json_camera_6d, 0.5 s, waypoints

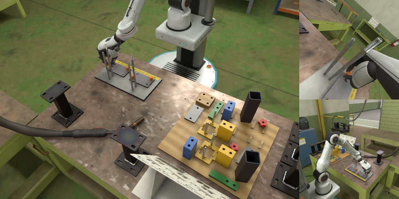R -242 -217 1416, 1 64 77, -95 -24 21, 1, tips 22 51 175, 23 82 177, 10 64 89, -14 61 80, -31 59 72. Base. Camera 981, -5 -65 -76
{"arm": {"position": [-0.242, -0.217, 1.416], "rotation": [-0.325, 0.729, -0.603, -0.946, -0.244, 0.215], "gripper": 0.001, "thumb": [0.022, 0.051, 0.175], "index": [0.023, 0.082, 0.177], "middle": [0.010, 0.064, 0.089], "ring": [-0.014, 0.061, 0.080], "little": [-0.031, 0.059, 0.072]}, "base": [0.000, 0.000, 0.000]}

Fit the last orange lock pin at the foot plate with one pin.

{"arm": {"position": [-0.244, -0.215, 1.418], "rotation": [-0.325, 0.729, -0.603, -0.946, -0.244, 0.215], "gripper": 0.000, "thumb": [0.027, 0.088, 0.159], "index": [0.030, 0.046, 0.160], "middle": [0.010, 0.064, 0.089], "ring": [-0.015, 0.061, 0.079], "little": [-0.030, 0.059, 0.073]}, "base": [0.000, 0.000, 0.000]}
